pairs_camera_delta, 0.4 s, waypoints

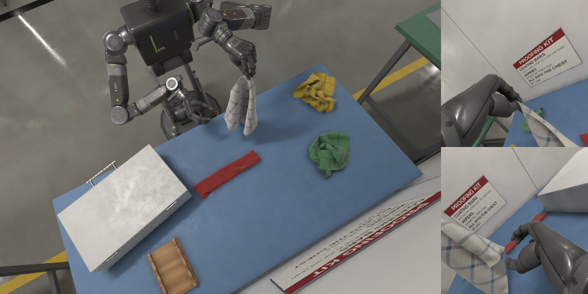R -53 -153 1156, 96 26 8, -22 91 -36, 41, tips 15 20 125, 24 76 125, 6 75 125, -10 40 66, -22 39 60. L 101 -253 876, 47 67 57, -54 -29 79, 0, tips 14 -42 124, 24 -48 125, 6 -48 125, -10 -43 56, -22 -42 51. Base. Camera 2019, -6 -38 -92

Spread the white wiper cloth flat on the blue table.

R: position x=-4 y=-4 z=-5 rotation rx=+0.1 ry=+2.9 rz=+5.7 grip=-1 thumb thumb_x=+0 thumb_y=+0 thumb_z=+0 index index_x=+0 index_y=-1 index_z=+0 middle middle_x=+0 middle_y=-1 middle_z=+0 ring ring_x=+0 ring_y=+0 ring_z=+1 little little_x=+0 little_y=+0 little_z=-1 | L: position x=-2 y=+0 z=-4 rotation rx=-2.3 ry=-2.4 rz=-12.2 thumb thumb_x=+4 thumb_y=-28 thumb_z=-13 index index_x=-5 index_y=+15 index_z=-7 middle middle_x=-2 middle_y=+14 middle_z=-8 ring ring_x=+0 ring_y=+0 ring_z=+0 little little_x=+1 little_y=+1 little_z=+1 | base forward=+0 left=+0 turn_left=+0.0
